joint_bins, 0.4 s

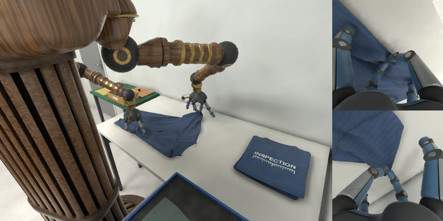R joints 54 85 -119 87 76 -57 67, 724 -423 65, 13 -7 -99, 89 -44 14, 0, tips 0 -8 180, 115 0 177, 0 11 180, -127 0 173. L joints 25 72 -122 115 58 -71 75, 440 -2 20, 0 0 -100, -90 44 0, 6, tips 0 15 174, 118 0 176, 0 -10 172, -127 0 172. Torso joints 440. Base. Camera -422 -579 694, 83 31 -47, 31 -95 -8

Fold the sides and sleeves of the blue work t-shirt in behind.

128 128 128 128 128 128 128 0 128 128 128 128 128 128 128 128 128 128 128 128 128 128 128 128 128 128 128 19 128 128 129 138 128 123 128 125 130 122 128 124 128 128 128 128
